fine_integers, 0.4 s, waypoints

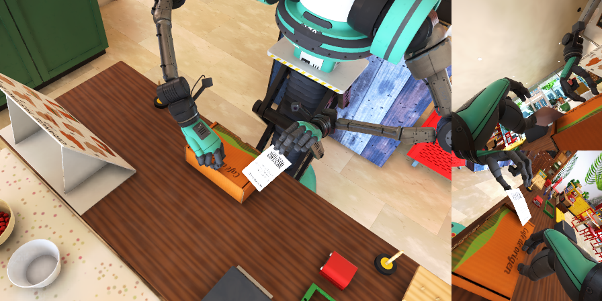R 481 -35 976, 0 1 -100, 3 100 1, 28, tips 15 25 125, 24 68 125, 6 68 125, -10 41 66, -22 39 59. L 366 118 1027, 94 -9 -34, -34 3 -94, 41, tips 15 -19 124, 23 -75 126, 6 -75 126, -10 -40 66, -21 -39 60. Base. Camera 913 310 1750, -50 -34 -80, -63 78 6
48145,-3457,97580,-501,-31388,-167,2810,1536,2504,12452,2353,6791,12501,621,6837,12489,-980,4060,6568,-2157,3932,5913,36632,11800,102677,-14063,15423,-10876,4105,1471,-1890,12384,2345,-7501,12568,625,-7489,12554,-973,-4045,6589,-2145,-3869,5976,0,0,0

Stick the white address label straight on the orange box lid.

46592,-7625,103225,-5108,-30386,-879,3725,1491,1918,12418,2354,7421,12503,623,7449,12492,-984,4060,6581,-2132,3890,5877,36753,11803,102629,-14071,15430,-10871,4200,1471,-1793,12483,2341,-7508,12565,622,-7497,12551,-976,-4048,6587,-2104,-3917,5944,-12,8,0
